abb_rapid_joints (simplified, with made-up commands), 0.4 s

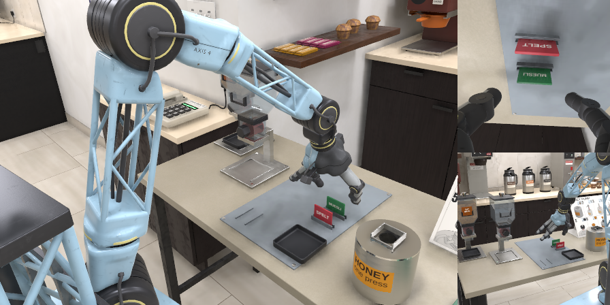R joints 26 9 11 119 2 30 -98, 654 -161 89, 38 -6 -92, 16 99 0, 91, tips 0 -58 176, 30 123 158, 0 56 178, -30 125 157. Torso joints 254. Base. Camera -205 -549 697, 66 59 -47, 64 -77 -6
MoveAbsJ [26.4,9.1,11.0,119.1,1.7,29.7,-98.2], v10, fine, tool0;
g_MoveTo 90.9;
Set_thumb [0.0,-58.3,175.9];
Set_index [30.3,123.2,158.4];
Set_middle [0.0,56.0,178.1];
Set_ring [-30.3,124.6,157.0];
Set_torso [253.7];
Set_base [0.0,0.0,0.0];

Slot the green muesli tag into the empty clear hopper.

MoveAbsJ [25.7,11.0,10.6,120.8,0.5,26.1,-96.5], v80, fine, tool0;
g_MoveTo 63.2;
Set_thumb [0.0,-43.7,175.9];
Set_index [30.3,124.5,157.1];
Set_middle [0.0,40.1,178.1];
Set_ring [-30.3,125.1,156.7];
Set_base [0.1,0.0,0.0];
